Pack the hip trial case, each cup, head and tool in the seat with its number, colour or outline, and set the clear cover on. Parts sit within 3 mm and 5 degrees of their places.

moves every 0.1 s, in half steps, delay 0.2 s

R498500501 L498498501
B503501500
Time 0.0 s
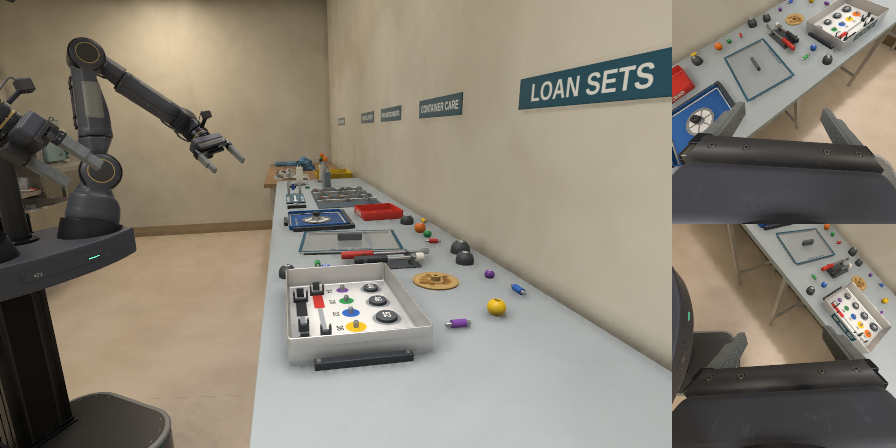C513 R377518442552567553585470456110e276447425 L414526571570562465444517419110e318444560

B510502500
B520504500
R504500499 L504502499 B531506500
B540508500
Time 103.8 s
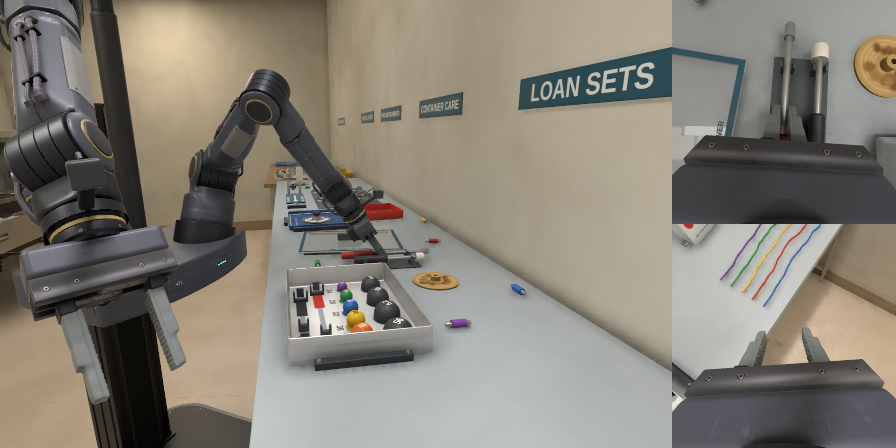C513 R457550323543579456428500430051e399453400 L532587513555583504508500400009e462482472

L498462501
L493440492e465438531
L484426476
L482432464499508498500
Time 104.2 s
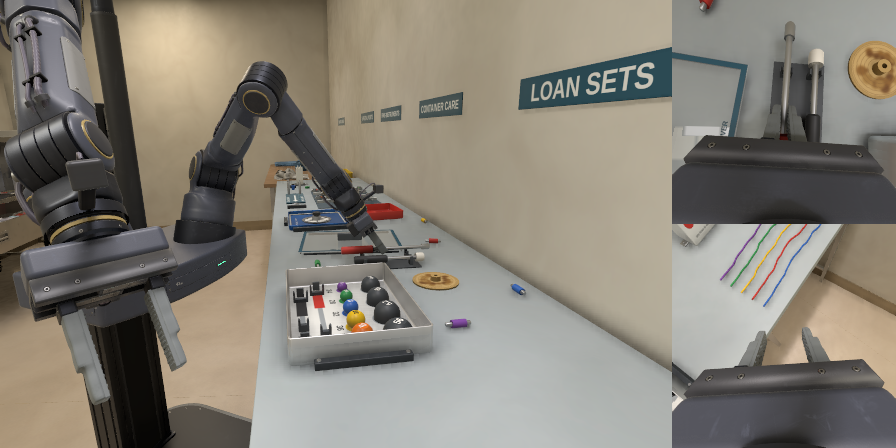C513 R457550323543579456428500430051e399453400 L532580512555583504508500400009e458474476

L480456461499524498500
L479480457500534500500
L476488451500534500500
L472492445500536500500
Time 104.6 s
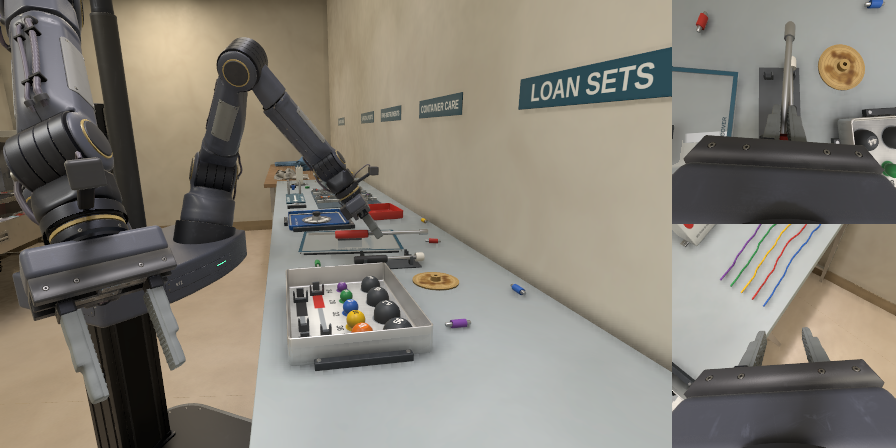C513 R457550323543579456428500430051e399453400 L528570503556583496492500400009e448463482

L467494438500536500500
L466496436500536500500
L465498434500536500500e480498488
L465500432500536500500e482500488
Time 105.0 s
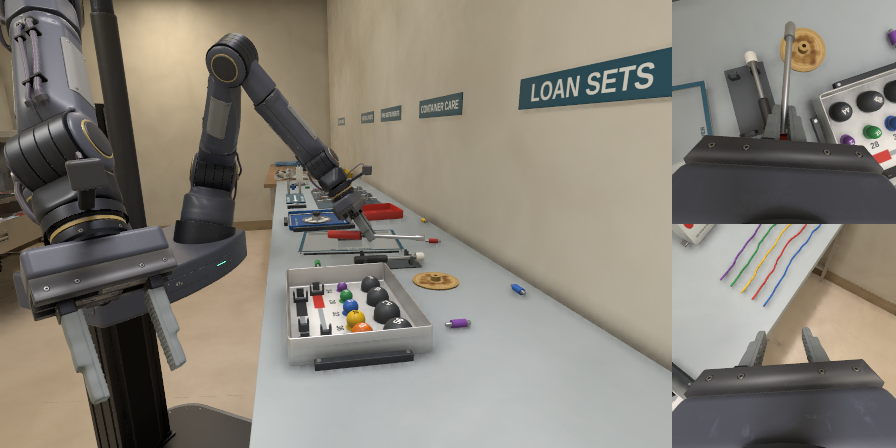C513 R457550323543579456428500430051e399453400 L520569487552583479462501407009e443461481

L465500434500536500500e484500491
L463498433499536503500e483500496
L464498435499536503500
L464498437500536500500
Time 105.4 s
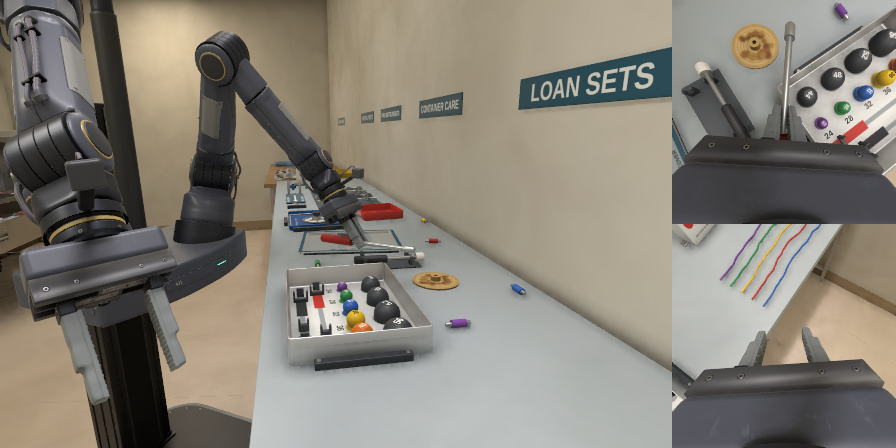C513 R457550323543579456428500430051e399453400 L513569474545583467441500419008e438460478

L463498433500536500500
L462498436500536500500e487502490
L462498436498536501500e490506487
L462498437498536501500
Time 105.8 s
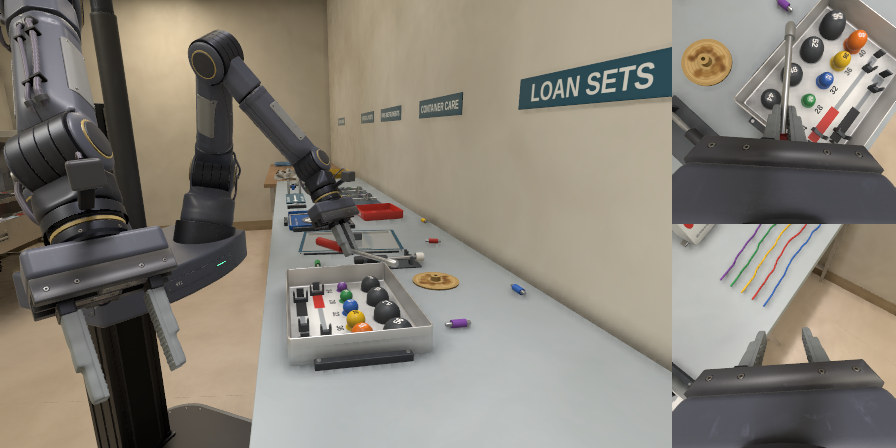C513 R457550323543579456428500430051e399453400 L506569459534583456421501439009e435460477

L464498437500536500500
L467500442500536500500
L466502447500536500500e501512487
L469506454500536500500e504514483
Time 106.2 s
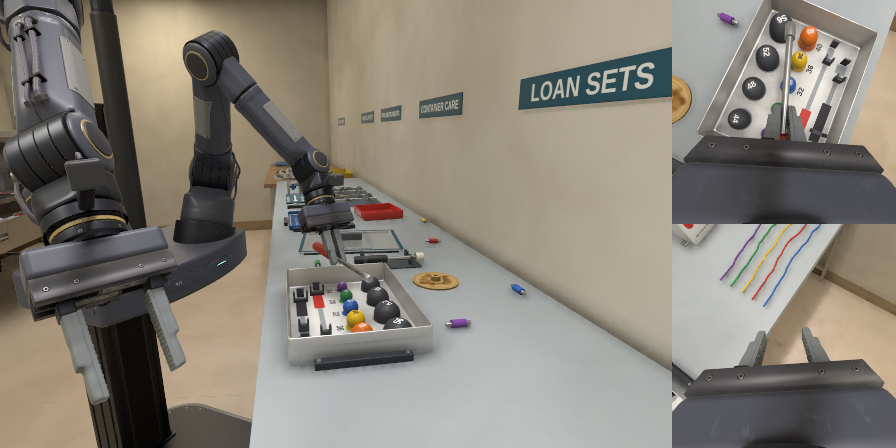C513 R457550323543579456428500430051e399453400 L497569443519583448406500466009e434461476

L473508459500534500500e509516486
L476520462498526501500e512520482
L479540468e512530471
L484544476
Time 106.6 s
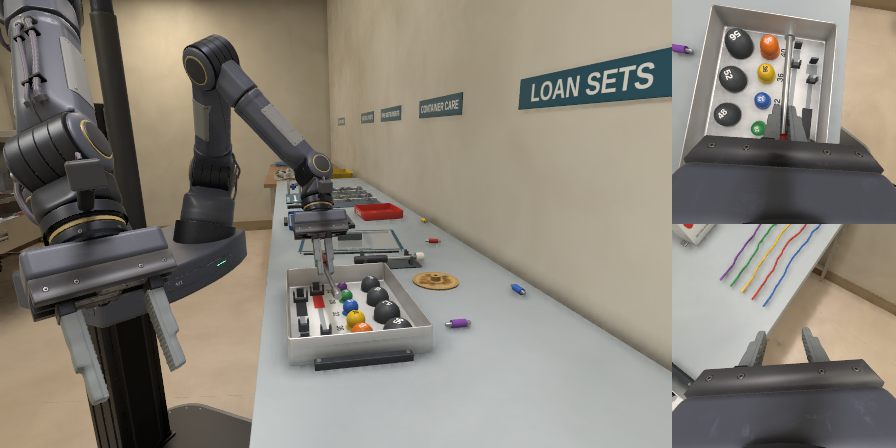C513 R457550323543579456428500430051e399453400 L492572435508583445401500486009e436465472

L492536490
L498520501
L500508504
L499502503
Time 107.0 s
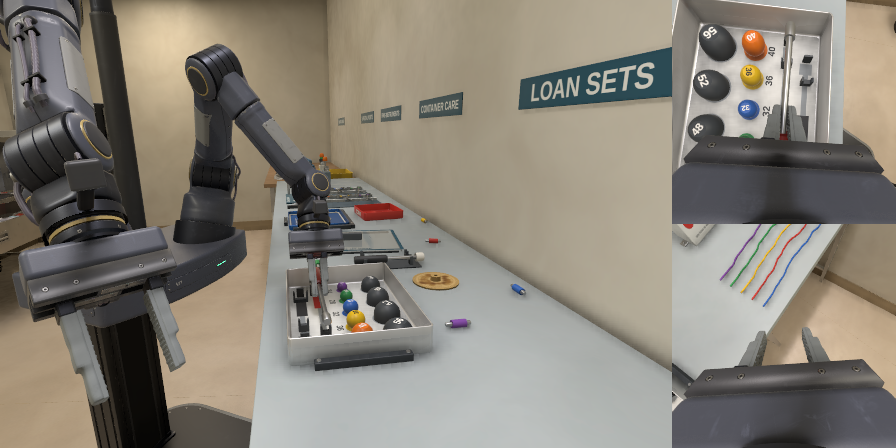C513 R457550323543579456428500430051e399453400 L490581431507583444401500487009e438470467

hold
hold
hold
L499504503
L499512503500502500500
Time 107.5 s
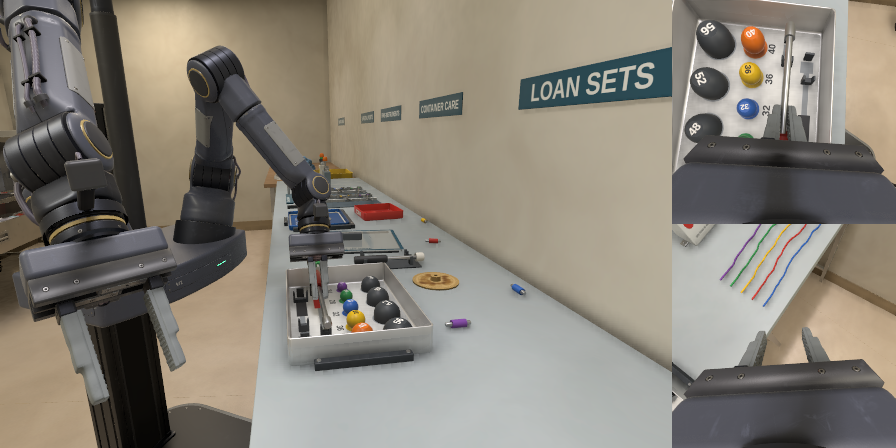C513 R457550323543579456428500430051e399453400 L490581431507583444401500487009e438470467

L499518503
L501520502
L499520503
L499518503
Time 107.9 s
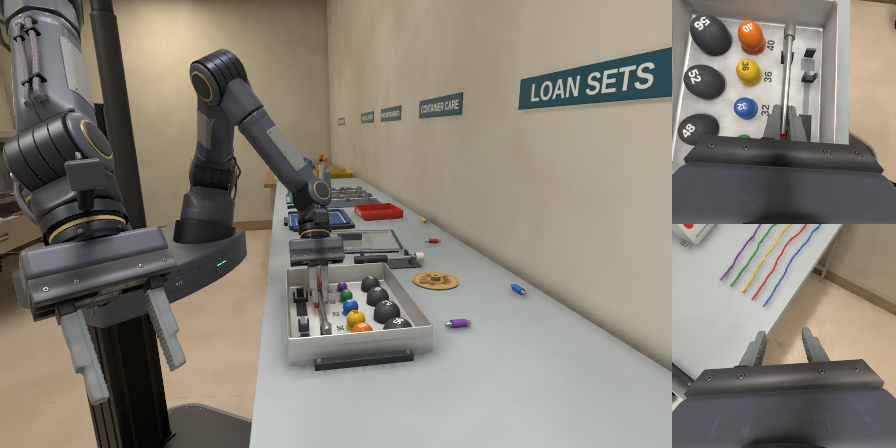C513 R457550323543579456428500430051e399453400 L490585431507583444401500488009e441473466

L499510503
hold
hold
L499502503500500500510
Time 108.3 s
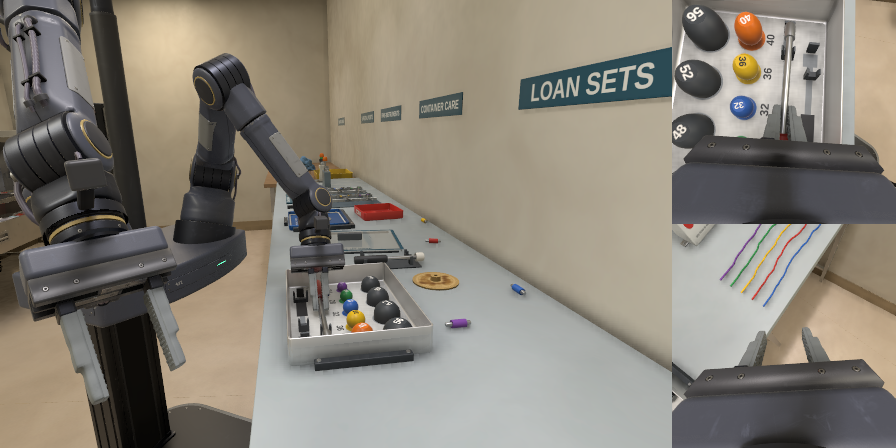C513 R457550323543579456428500430051e399453400 L490587431507583444401500488009e442474465

L499502503500500500508
hold
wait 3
L499484503
L499460503e481478512
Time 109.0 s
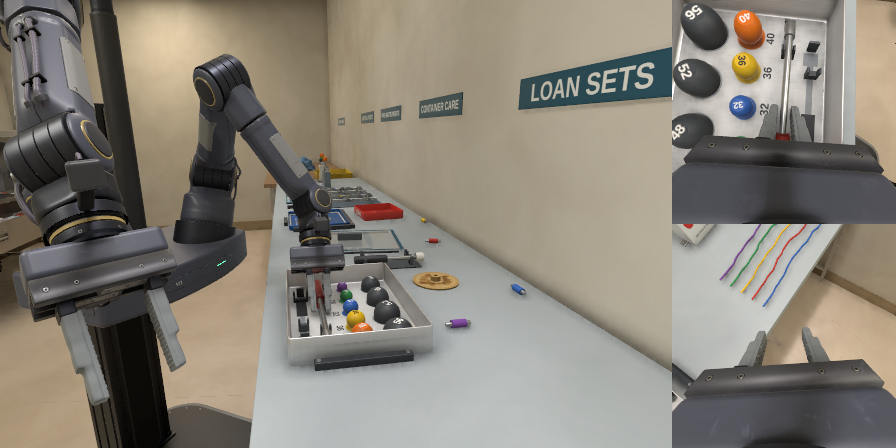C513 R457550323543579456428500430051e399453400 L490588431507583445401500488017e442475465

L502438510e473464524
L510420520e474452538
L521424531500492500500e479456539
L525448537500480500500
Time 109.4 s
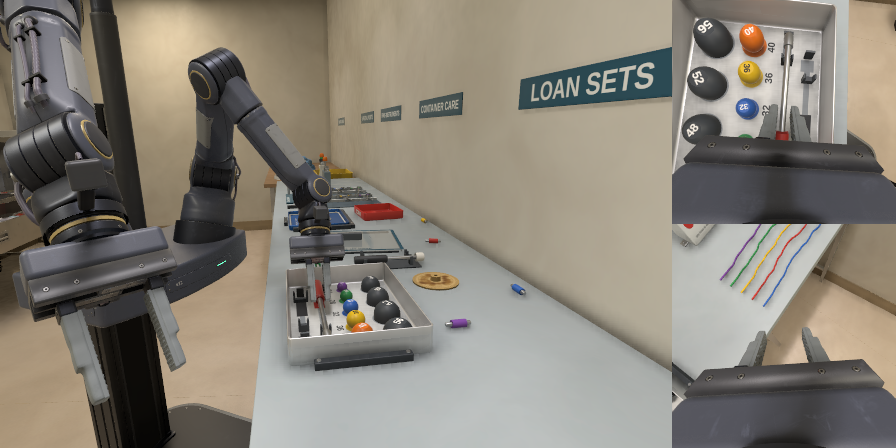C513 R457550323543579456428500430051e399453400 L491578432507583444401500488017e437467470

L529470540500470500500
L532480543500464500500
L535486546500462500500
L538492554500462500500e499496503
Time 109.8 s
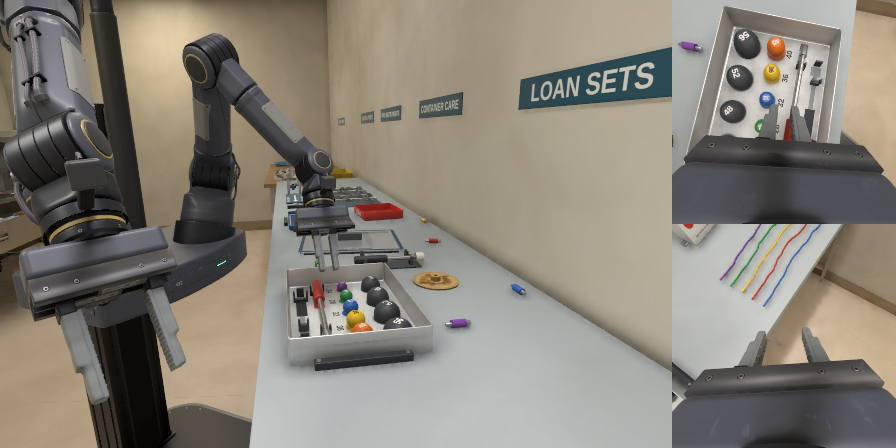C513 R457550323543579456428500430051e399453400 L497568440516583446404500471017e434461476

L542496557499464498500e504500500
L542498559499464498500e509502501
L541500561500462500500
L541500561500462500500
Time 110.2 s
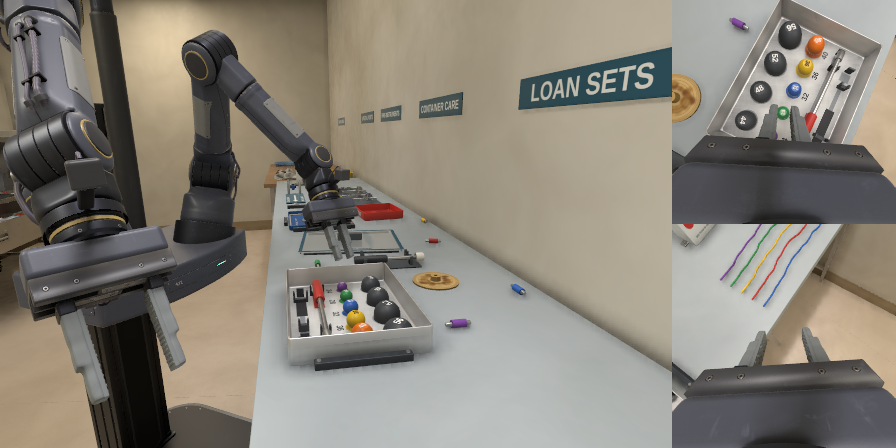C513 R457550323543579456428500430051e399453400 L507566453532583454418500443017e434460477

L541498561500464500500
L541498561500464500500e512508497
L541500561500464500500e512510493
L541498561502464499500e517510493
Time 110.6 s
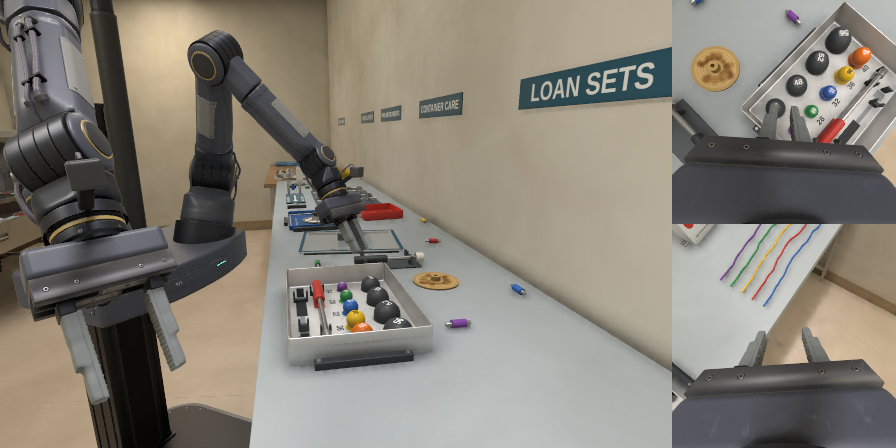C513 R457550323543579456428500430051e399453400 L515566464542583463435500424017e437461477

L541498561502464499500e517508495
L539500562499462498500e520512496
L538500563499462498500e519514495
L537498561500464500500e520514492
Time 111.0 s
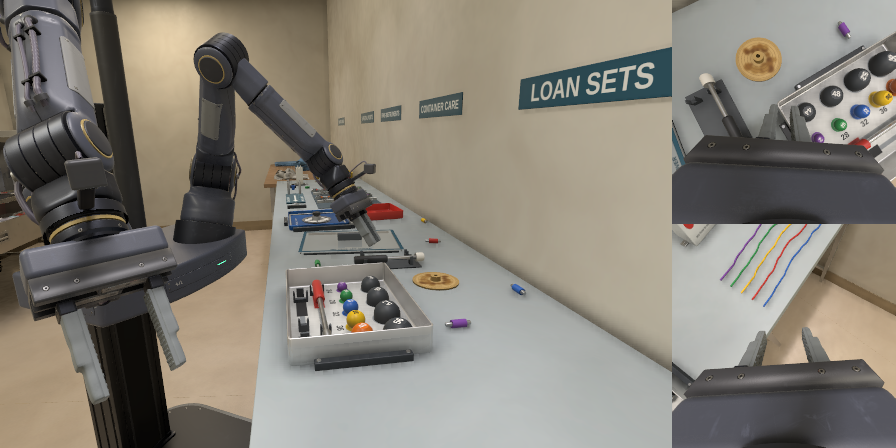C513 R457550323543579456428500430051e399453400 L525566479552583479462500407017e441463477

L538500558500464500500e522518489
L531504552500464500500e519524482
L527506547500464500500
L523508542500464500500
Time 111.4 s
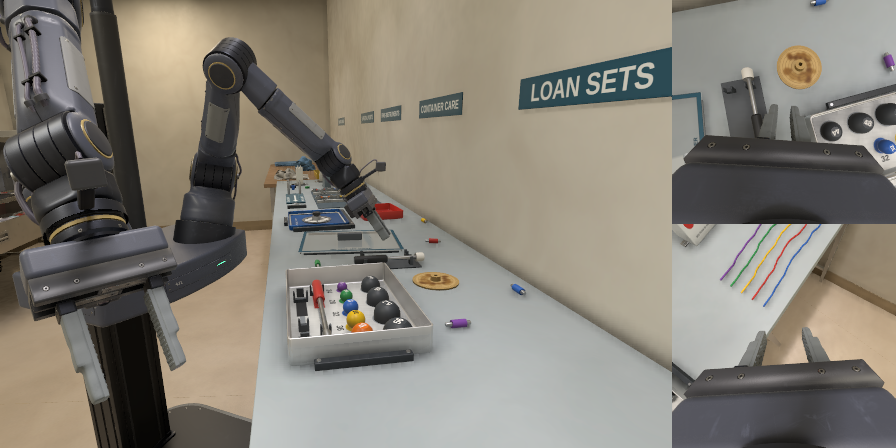C513 R457550323543579456428500430051e399453400 L533567490555583492486500401017e446467474

L522520541500472500500
L524540538500486500500
L518546529
L508536516
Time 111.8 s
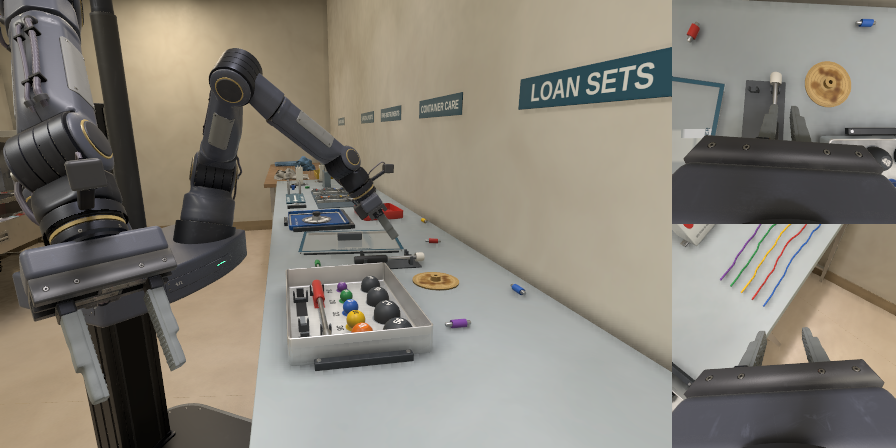C513 R457550323543579456428500430051e399453400 L538571499556583505508500400017e452473472

L500522504
L496512500
hold
hold
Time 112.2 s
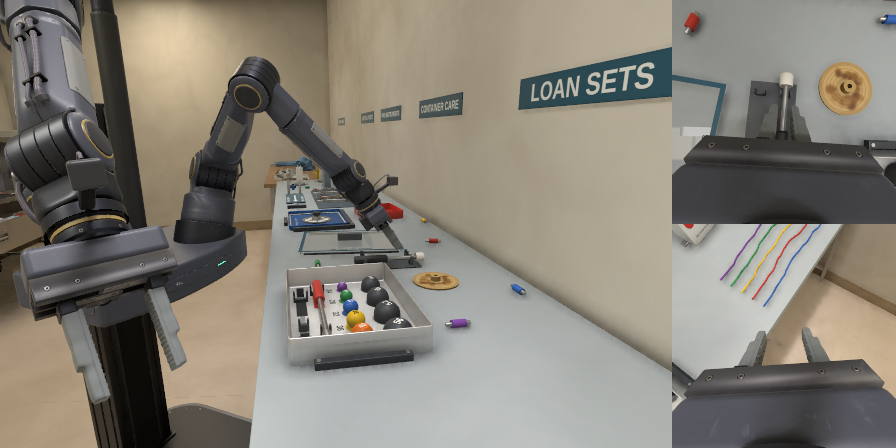C513 R457550323543579456428500430051e399453400 L540578502555583505509500400017e457475473

hold
L501512502499502498509e505516490
L503524501
L503530501
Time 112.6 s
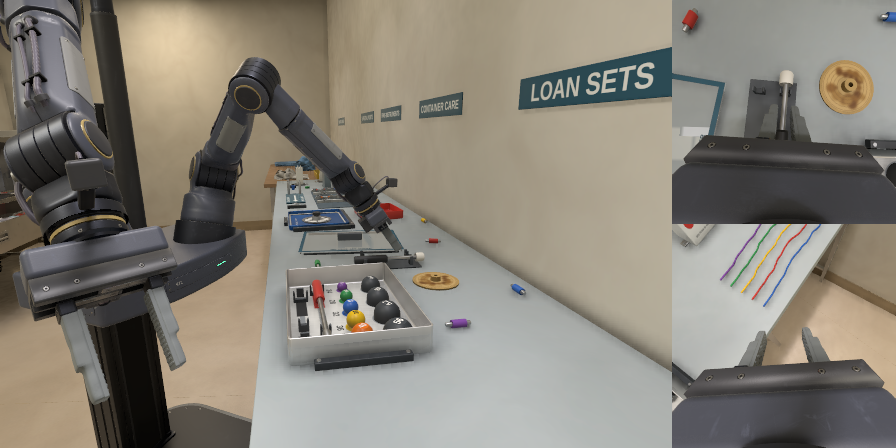C513 R457550323543579456428500430051e399453400 L540580502556583504508500400017e457477472

L500530500
L499526503
L499520503
L498510501
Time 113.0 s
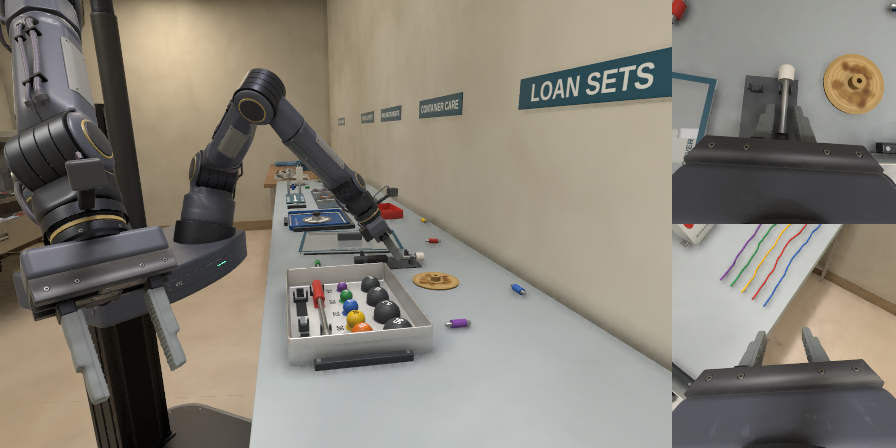C513 R457550323543579456428500430051e399453400 L541586502556583504508500400026e460483469

hold
hold
hold
L499498503500500500474
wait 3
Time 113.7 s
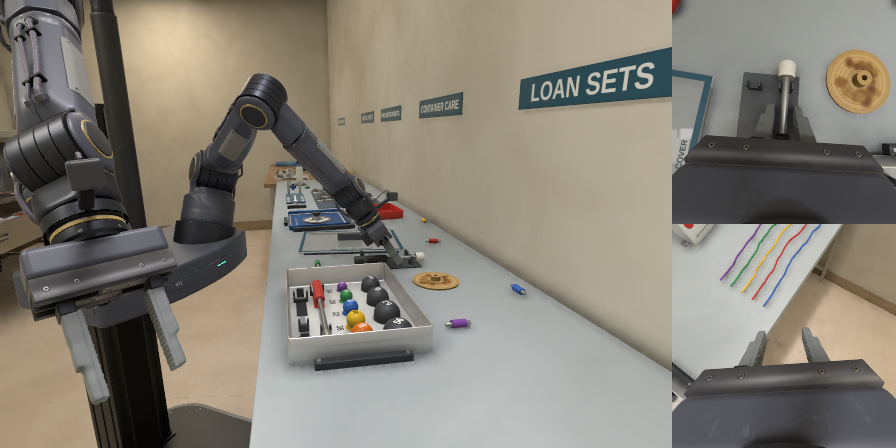C513 R457550323543579456428500430051e399453400 L541587502556583504508500400026e461484469

hold
hold
L498486501
L498464501
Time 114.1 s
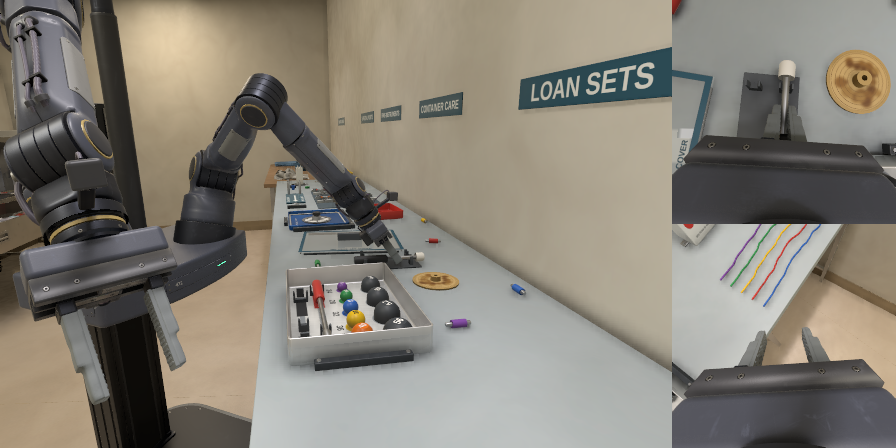C513 R457550323543579456428500430051e399453400 L541587502556583504508500400009e461484469

L491440493e473444525
L481424479e450440515
L474432467502508499500e447446512
L470458462502524499500e463456521
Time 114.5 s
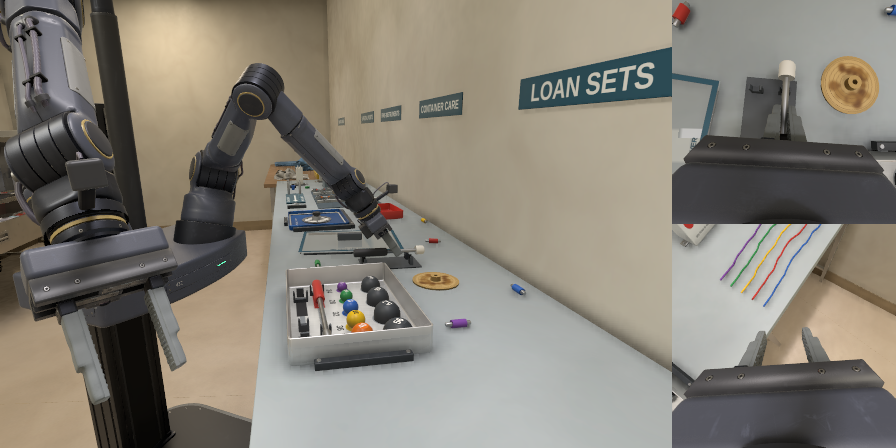C513 R457550323543579456428500430051e399453400 L540578500556583504508500400009e454473473

L468478457500534500500
L466486451498536501500
L460490443498536501500
L455496440501536502500
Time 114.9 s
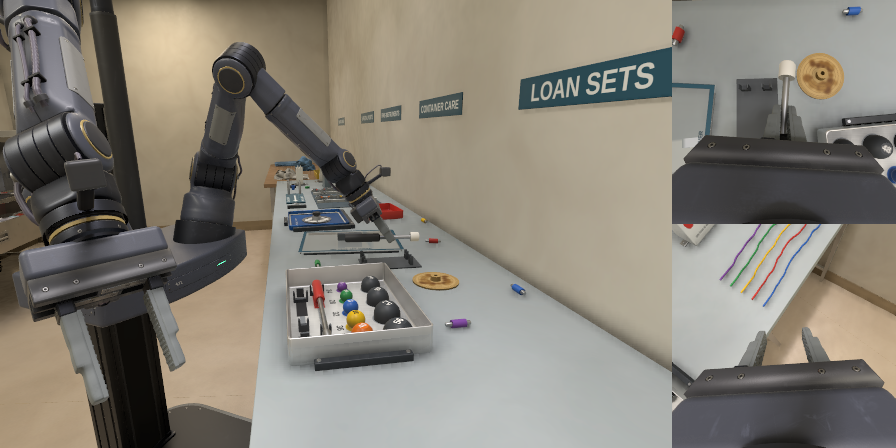C513 R457550323543579456428500430051e399453400 L532569489556582492485500401009e447465478

L450498434500538500500e472492494
L451500435500536500500e472496489
L451500435500536500500e474496493
L452500437500536500500e477496496
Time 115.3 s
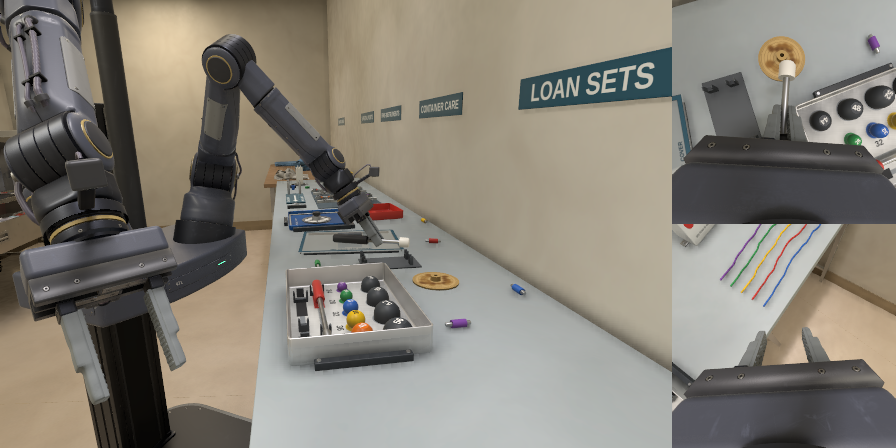C513 R457550323543579456428500430051e399453400 L523569477552582479462500408009e440462477

L449498436500536500500e479496495
L449498436499536503500e479496495
L451500435499536503500
L451500435500536500500
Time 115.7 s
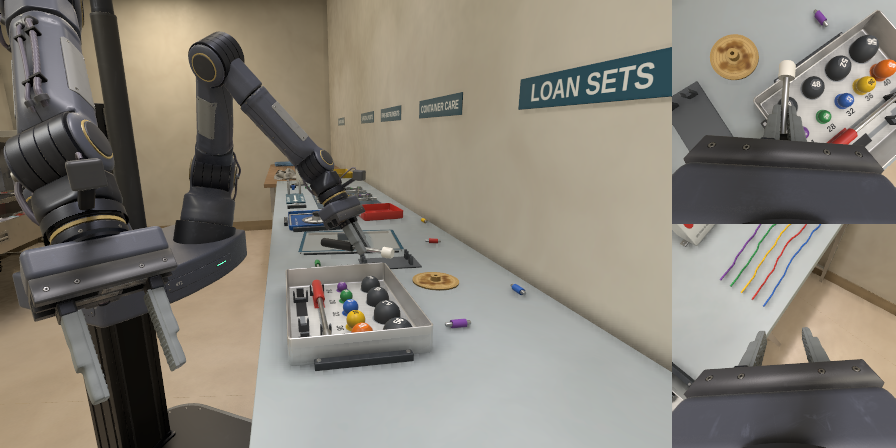C513 R457550323543579456428500430051e399453400 L513569462545583466438501421009e435461476

L449498436500536500500
L448498439500536500500e484500491
L448498439500536500500e485504489
L451498440500536500500e487504490
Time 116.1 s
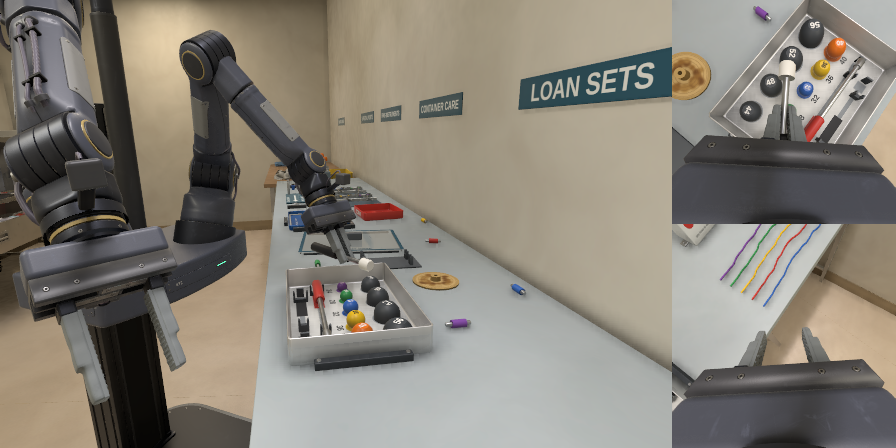C513 R457550323543579456428500430051e399453400 L502569447533583455419500442009e431461475

L451500442500536500500e492506490
L455502447498536501500e498508490
L460504453498534501500
L463510461500534500500
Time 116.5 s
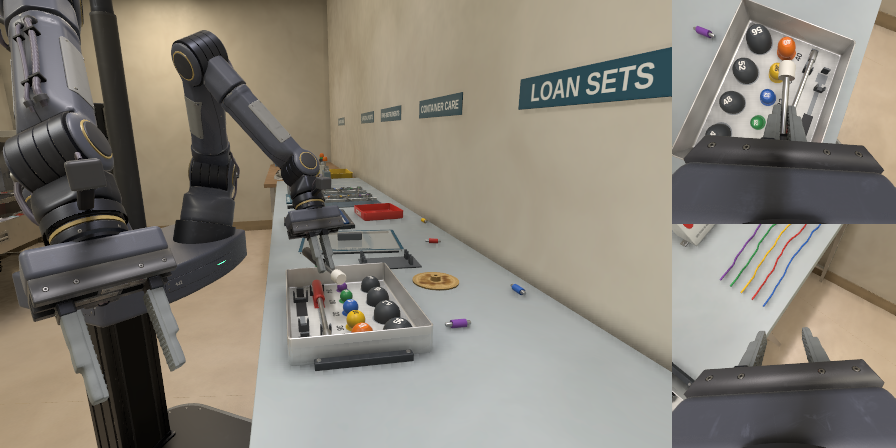C513 R457550323543579456428500430051e399453400 L490569432518583447405501469009e429462473

L466522464500528500500
L472538468
L480544478
L491536493e505526474
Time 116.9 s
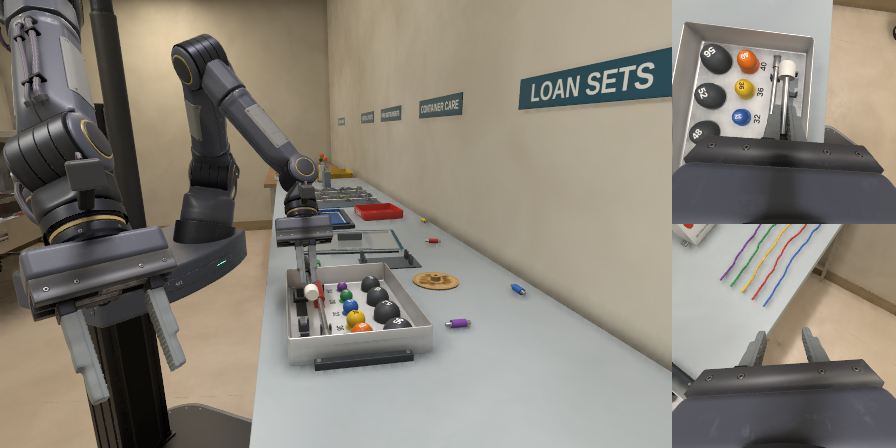C513 R457550323543579456428500430051e399453400 L483573424507583445401500488009e430466469

L498522501
L499508503
hold
hold
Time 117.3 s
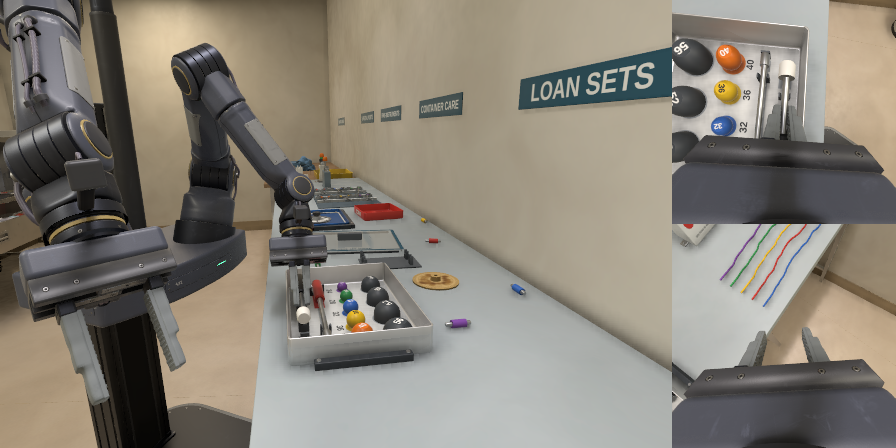C513 R457550323543579456428500430051e399453400 L482581422507583444401500487009e431469465

hold
L500506504
L500514504
L498518505
L500520504
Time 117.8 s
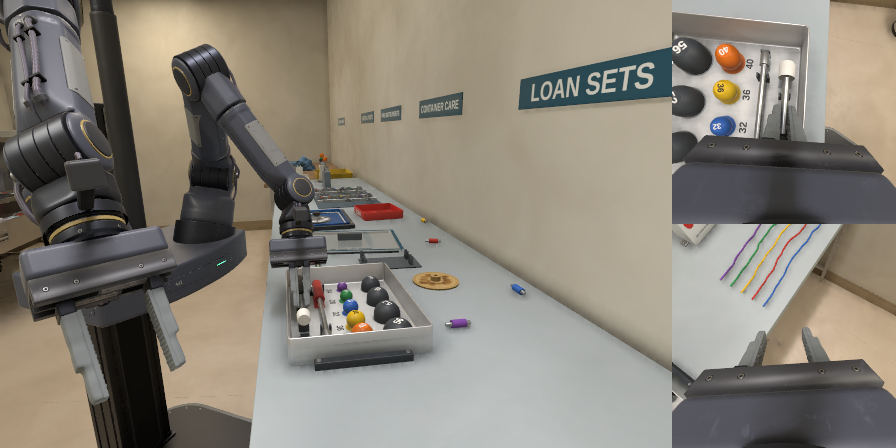C513 R457550323543579456428500430051e399453400 L482582422507583444401500487009e432470464

L500520504
L499518503
L499510503
L499502503
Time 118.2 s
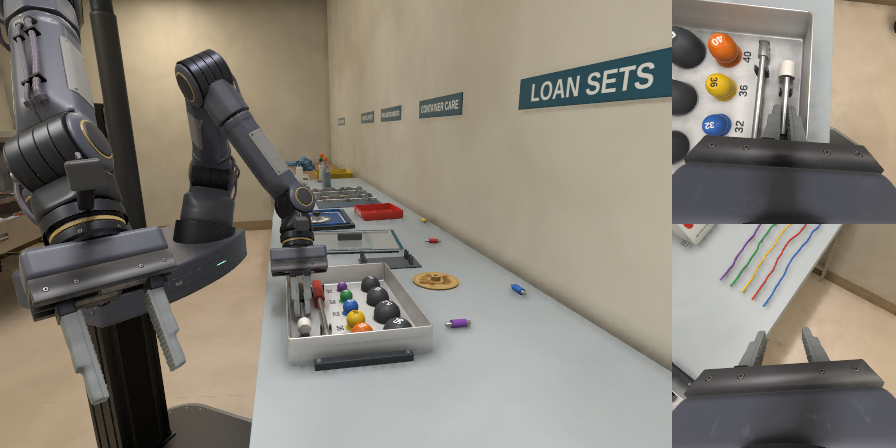C513 R457550323543579456428500430051e399453400 L482587422507583444401500487009e434473462

hold
hold
L499502503500500500510
L499502503500500500508
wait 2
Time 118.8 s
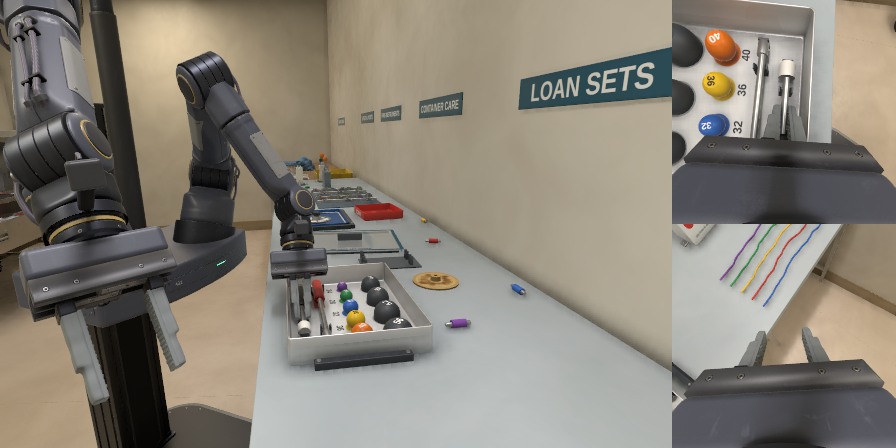C513 R457550323543579456428500430051e400453400 L482587422508583444401501487009e434474462

hold
hold
L499484503
L499460503e486476518
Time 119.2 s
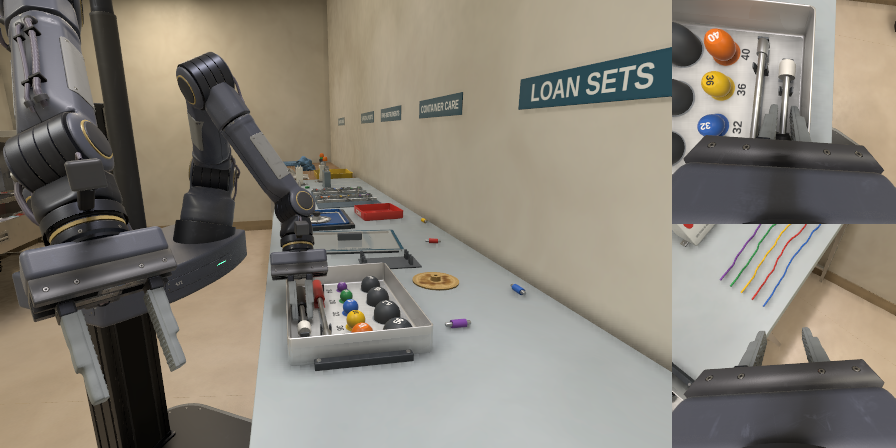C513 R457550323543579456428500430051e399453400 L482588422507583444401500487017e434474462

L503436512e478460532
L508416527e480448547
L521420548500492500500
L532444569500478500500
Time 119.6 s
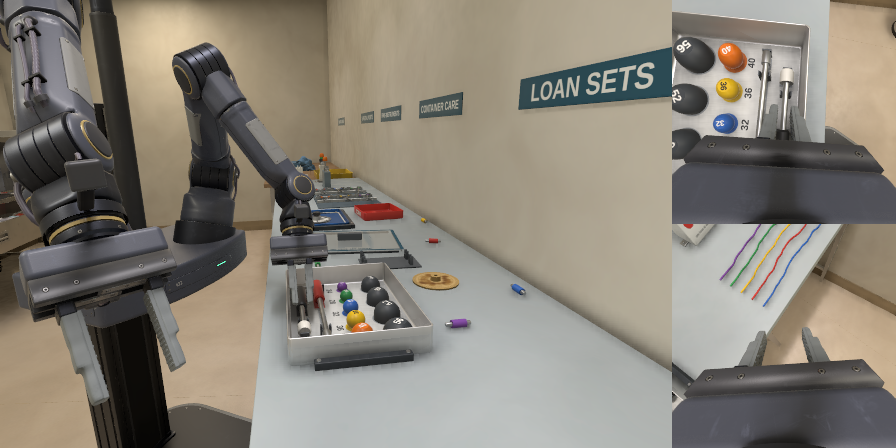C513 R457550323543579456428500430051e399453400 L483575425508583444401501487017e430465469

L541468587501468502500e498470539
L544486596501466502500e510482531
L547496602500466500500e522486528
L549498603500468500500e528488528
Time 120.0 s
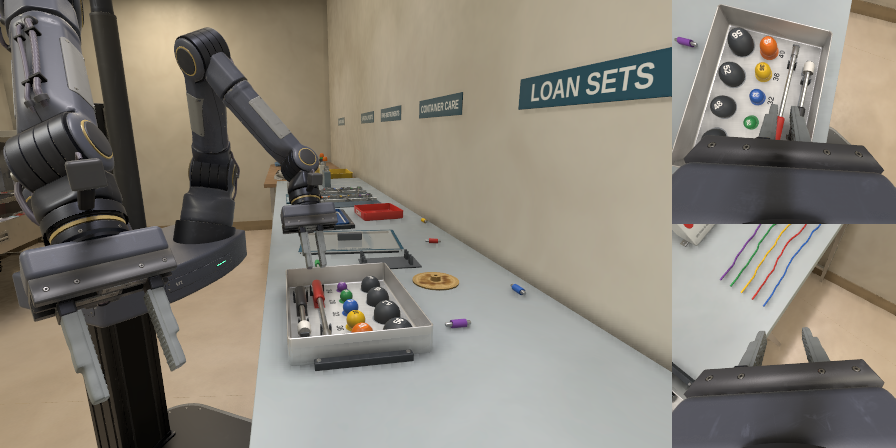C513 R457550323543579456428500430051e400453400 L492566445520583448407500464017e430458479

L547500604502468499500e529492525
L549500608502468499500e532494526
L547498608500468500500e534496525
L545500609500466500500e534498525
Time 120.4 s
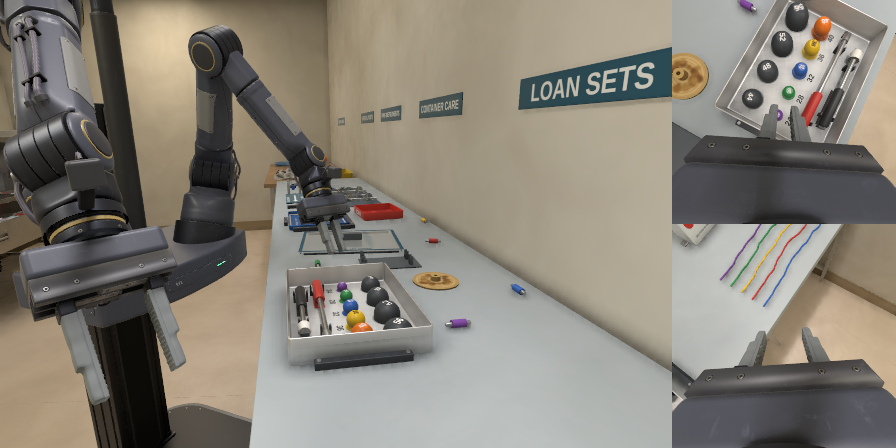C513 R457550323543579456428500430051e400453400 L503566468532583455418500442017e437455485

L541500609500466500500e533500524
L537500610500466500500e531500524
L532498610502466499500e532500526
L526498610503466501500e529500525
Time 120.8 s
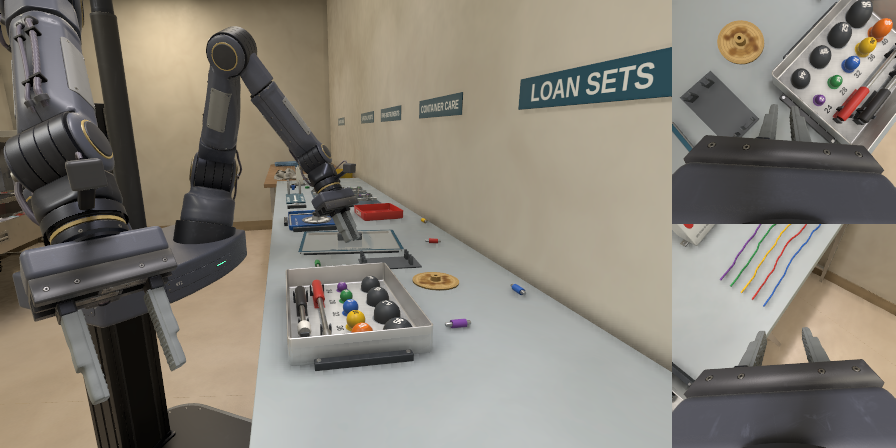C513 R457550323543579456428500430051e399453400 L511566489541583463434499425017e444455492

L519498615500464500500e531502529
L513500615500466500500e530504531
L505500616500468500500e528502534
L499498617500468500500e527502535
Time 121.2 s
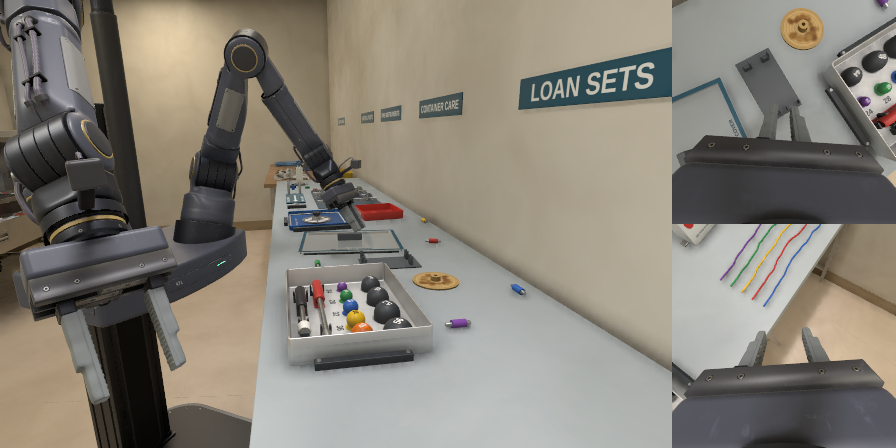C513 R457550323543579456428500430051e399453400 L516566514549583475455500411017e451455498

L491500613502468499500e524502534
L486500617503466501500e525504535
L483504610501464502500e527508530
L484508601500462500500e531512524
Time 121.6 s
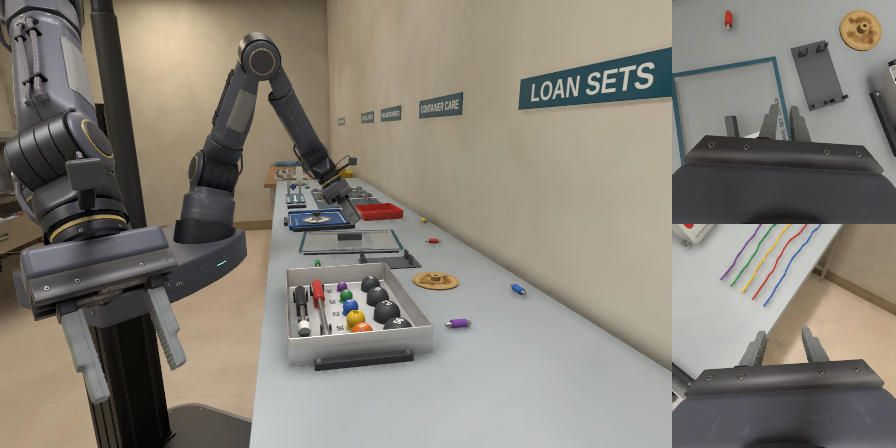C513 R457550323543579456428500430051e399453400 L515567539554584488479500402017e456456507

L487522582500470500500
L490542566502484499500
L493548542
L496540517500500500500
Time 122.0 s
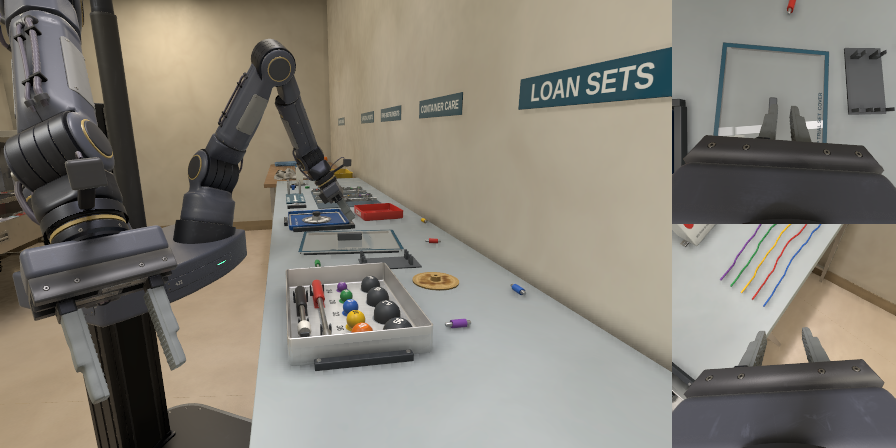C513 R457550323543579456428500430051e400453400 L512572558555584500500500400017e466461513

L497526503
hold
L497500499
hold
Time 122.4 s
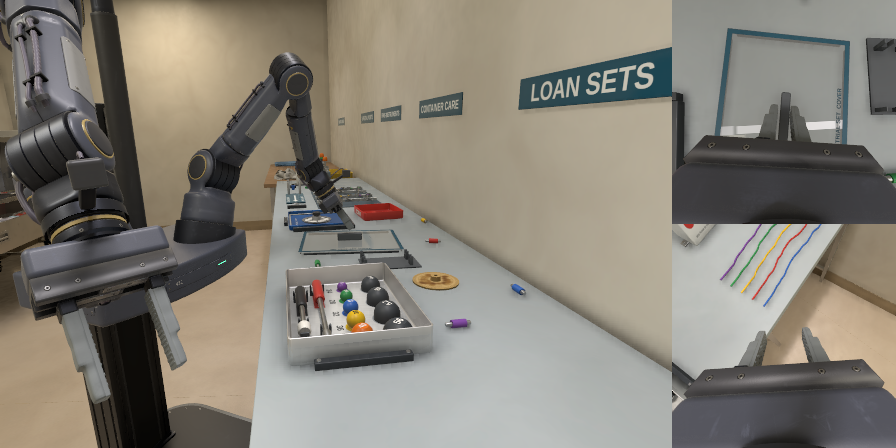C513 R457550323543579456428500430051e399453400 L512578560555584500500500400017e473466515

L498500501
L498500501500500500525
hold
hold
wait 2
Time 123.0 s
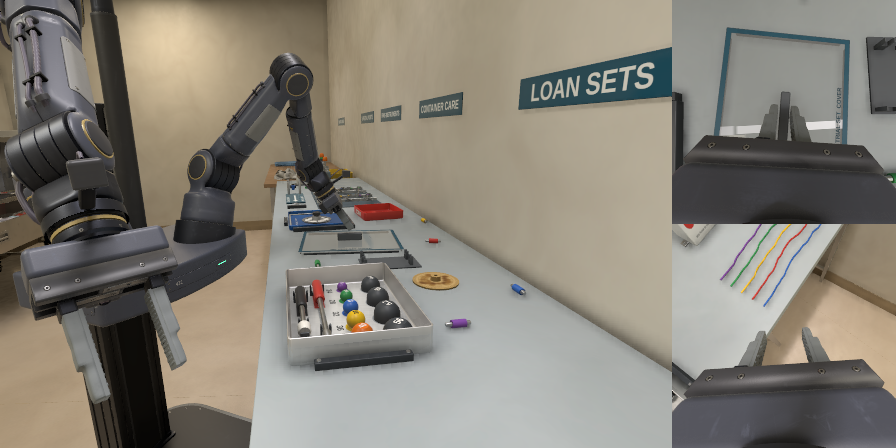C513 R457550323543579456428500430051e399453400 L512578560555584500500500400022e473466515

hold
L500504500
L502516499
L501526497
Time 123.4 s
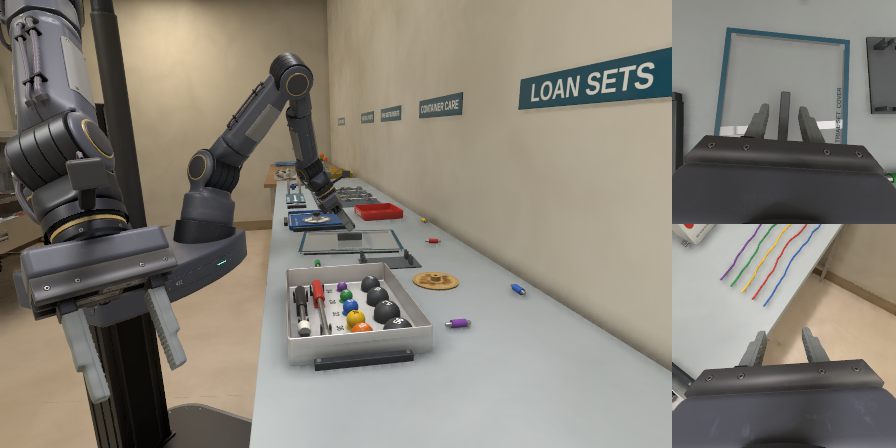C513 R457550323543579456428500430051e400453400 L512578560555584500500500400042e473466515

L499530498
L500526500
L500520500
L498512501e512516493
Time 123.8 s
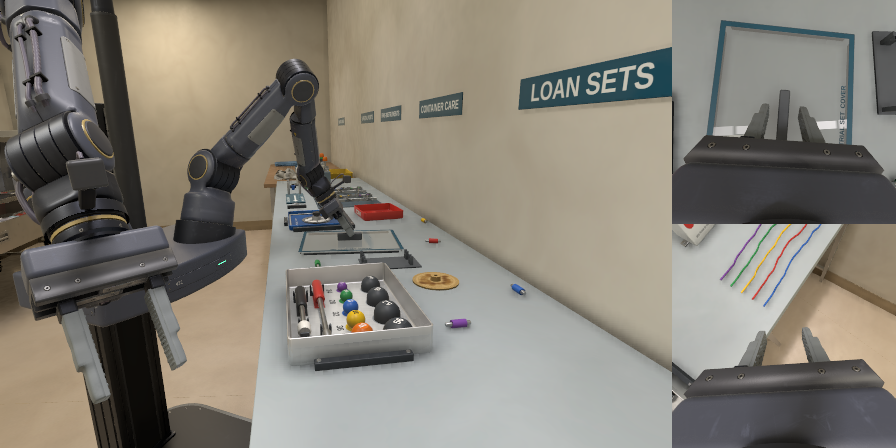C513 R457550323543579456428500430051e399453400 L512584560555584500500500400042e478472515

L497504499500500500500
hold
hold
hold
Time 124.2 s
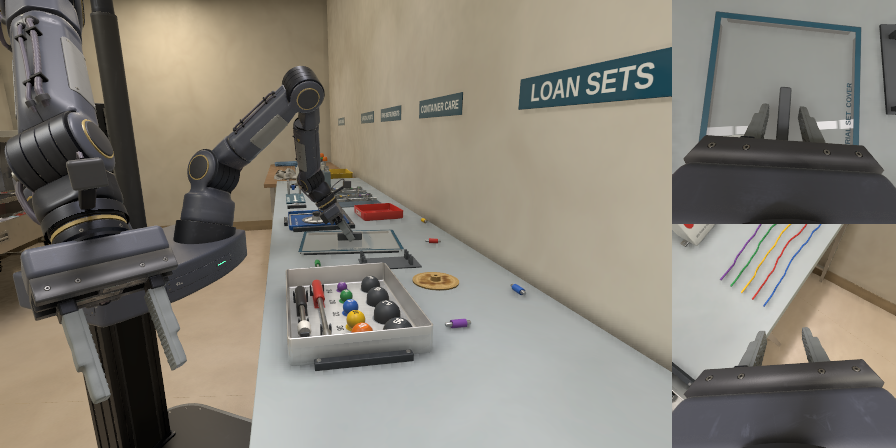C513 R457550323543579456428500430051e399453400 L512587560555584500500500400042e480474514

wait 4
L500498500500500500460
L500498500500500500460
L498500501500500500460
hold
L497500499500500500463
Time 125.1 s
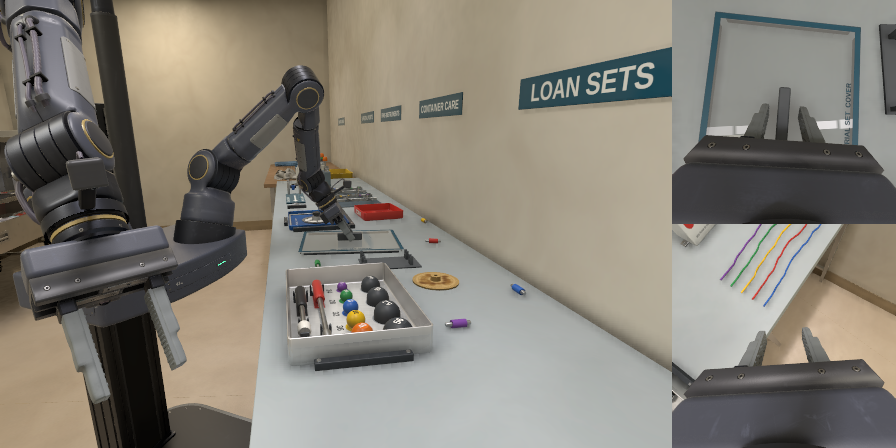C513 R457550323543579456428500430051e399453400 L512586560554584500500500400042e480474514

hold
hold
L498498501
L498486501
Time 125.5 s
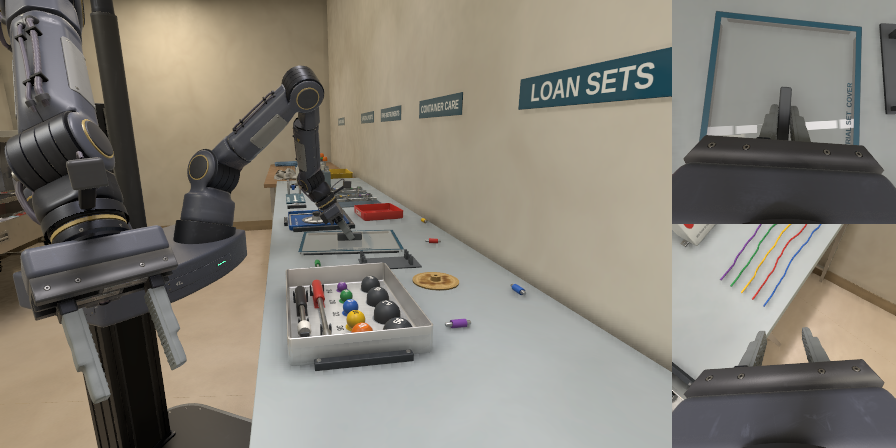C513 R457550323543579456428500430051e399453400 L512587559554584500500500400016e480474514

L498462501
L500434496e443440497
L502416482e419426491
L505416464499506498500e411428488
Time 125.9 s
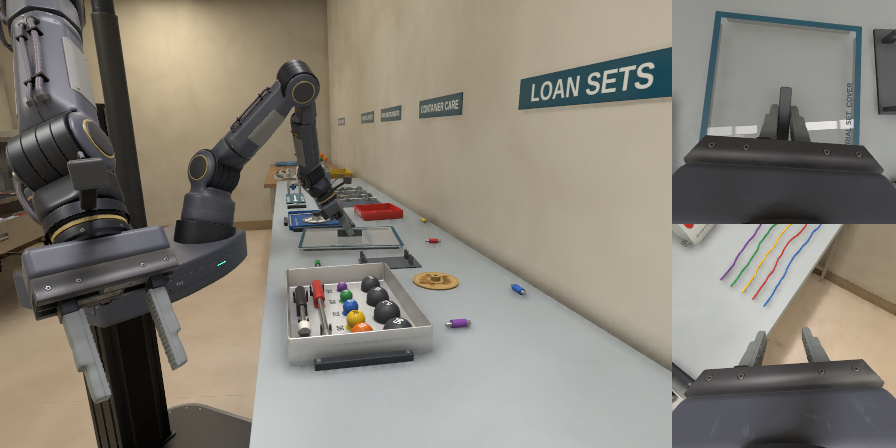C513 R457550324543579456428500430051e399453400 L512577558554584500500500400016e473467513

L508436443499518498500
L513458424499530498500
L516476410499534498500
L514488400500534500500
